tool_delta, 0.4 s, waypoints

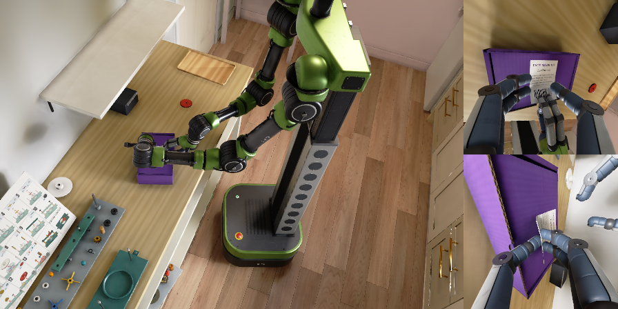R -163 1476 1083, -83 56 -4, -55 -83 -3, 0, tips 0 -6 145, 12 7 147, -12 8 146. L -239 1418 1038, -6 91 40, -1 -41 91, 30, tips 0 24 145, 12 -23 147, -12 -23 147. Base. Camera 2434, 7 80 59, 100 -9 0

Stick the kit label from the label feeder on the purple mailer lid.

R500500500t500509496i500488494m500493497 L493517519500500500501t500500500i500500500m500500500 B500500500
